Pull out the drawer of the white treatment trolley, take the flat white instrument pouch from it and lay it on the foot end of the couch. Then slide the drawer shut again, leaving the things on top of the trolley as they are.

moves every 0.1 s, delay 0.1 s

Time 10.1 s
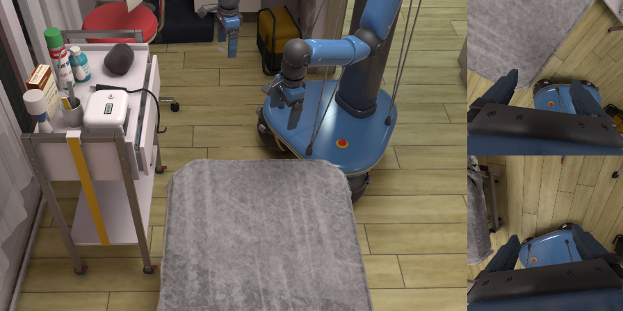C548 R496779629496600492466506594094e553746686 L538779543490600498456497590094e605744590

hold
R498499499500503501500
R494499498499507502496
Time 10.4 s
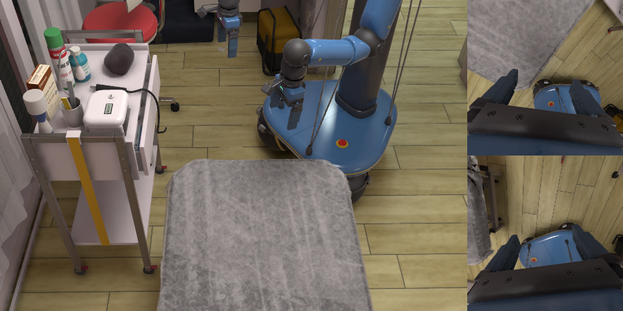C548 R496779629496600492467506594094e553746686 L538779543490600498456497590094e605744590

R487498495498513503500
R479496492497522504495
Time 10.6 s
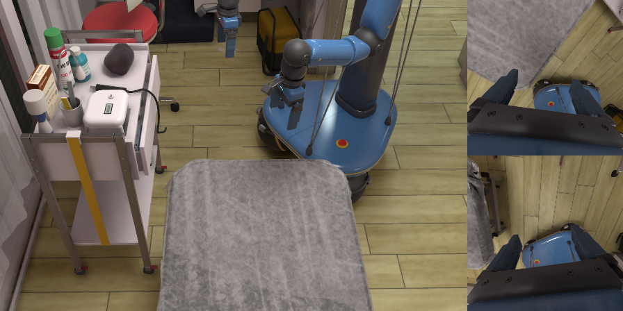C548 R494779628494599491473507596090e553746685 L538779543490600498456497590094e605744590

R471495489495531506500
R465495486493537507496
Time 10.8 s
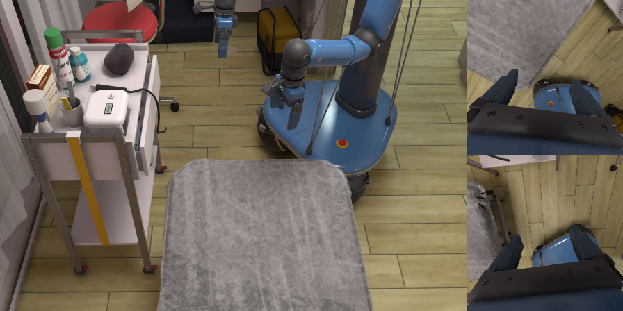C548 R489778626488599490493509599085e551746684 L538779543490600498456497590094e605744590

R461495485492540507500
R460496485491541507495
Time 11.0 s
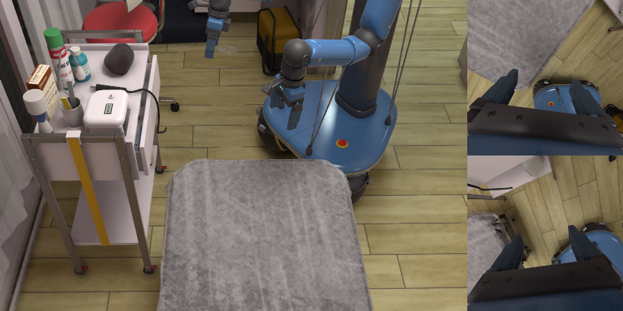C548 R480777623480597490521515597081e549745681 L538779543490600498456497590094e605744590

R460498485490541507500
R460499485489541507495
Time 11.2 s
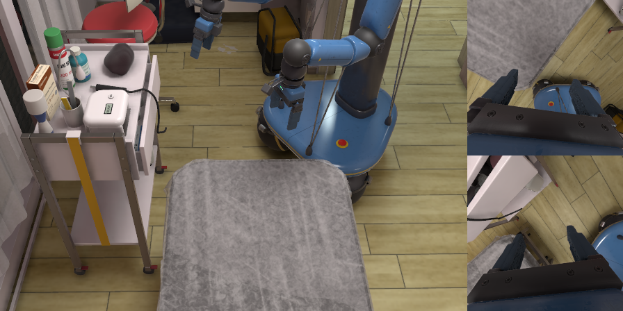C548 R471776619472596490549523584076e545744678 L538779543490600498456497590094e605744590

R459500485488541507500
R459501485487540506496
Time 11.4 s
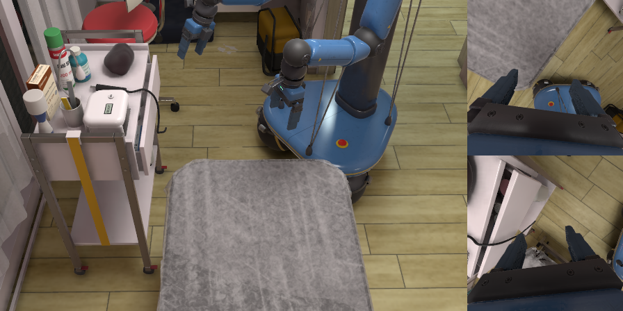C548 R462776616464593493571532562071e541743674 L538779543490600498456498590094e605744590

R462502486488536506500
R467503488489531505500
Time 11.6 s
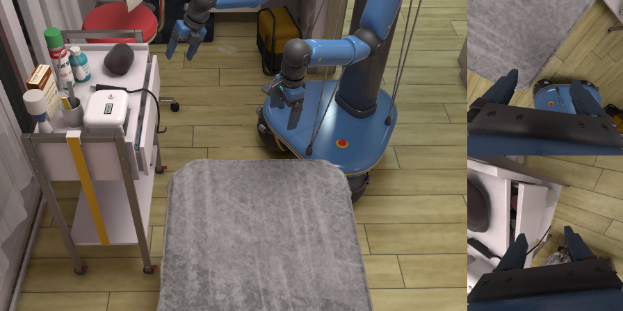C548 R453777613459591495584540535067e536741670 L538779543490600498456498590094e605744590

R476503491491523504500
R485502494494515502500
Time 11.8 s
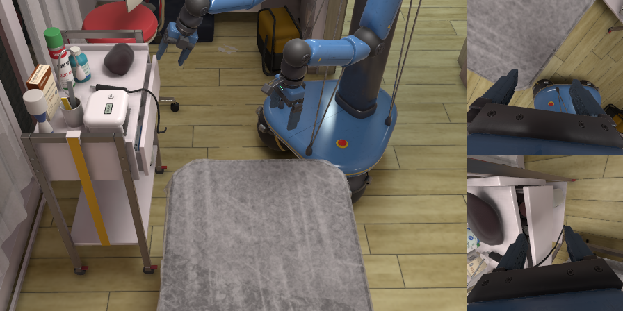C548 R446778610455589498588545513067e532738666 L538779543490600498456497590094e605744590

R492500497497508501500
hold
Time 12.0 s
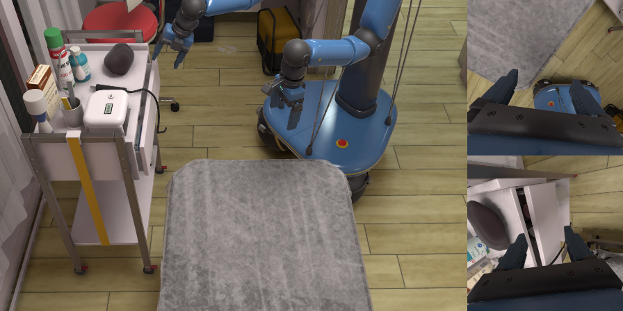C548 R444778609454589499589546503067e529737664 L538779543490600498456497590094e605744590

hold
R500501500
